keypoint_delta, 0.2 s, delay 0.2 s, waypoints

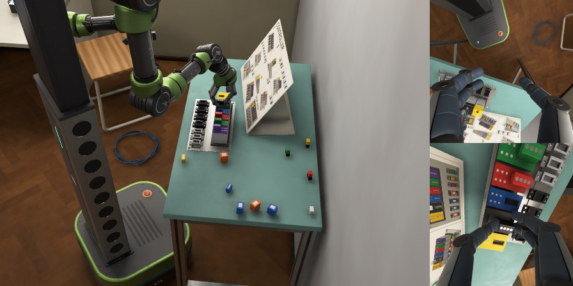R 40 1209 1361, -6 100 -6, -96 -7 -26, 18, tips 0 -11 145, 12 25 147, -12 25 148. L -251 1104 1469, 6 100 -5, -16 5 99, 61, tips 0 39 146, 12 -39 147, -12 -39 147. Base. Camera 1303, 0 73 68, 100 -1 0

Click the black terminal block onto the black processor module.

R499499501487499495513501502t500500501i500500500m500500500 L500500500500499505501499496t500500500i500500500m500500500 B500500501
